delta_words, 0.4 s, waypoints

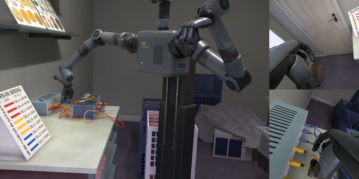R -495 421 2009, -30 95 -4, 23 11 97, 10, tips 17 28 108, 26 65 109, 6 44 73, -13 40 66. L 190 10 1060, -16 98 -11, 80 20 56, 10, tips 18 -28 107, 26 -65 109, 6 -44 75, -13 -40 67. Base. Camera 1307, 1 16 99, 100 -4 0

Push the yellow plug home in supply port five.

R right 12 up 4 near 22 tipaway 1 ccw 1 open 1t501500500i500500500m500500501r500500500 L right 0 open 1t500500499i500499500m500500500r500499500 B500500500
